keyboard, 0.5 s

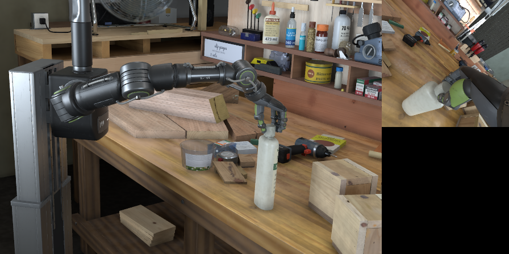R 254 469 1593, 4 100 0, 88 -4 48, 27, tips 16 33 112, 25 77 114, 7 75 114, -11 73 112, -27 73 99. Camera 731, 1 29 96, 100 -3 0

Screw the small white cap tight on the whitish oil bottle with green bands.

> a1 f1 w2 e52 x15 thumb 1 6 -3 index 0 -4 0 middle 0 -1 0
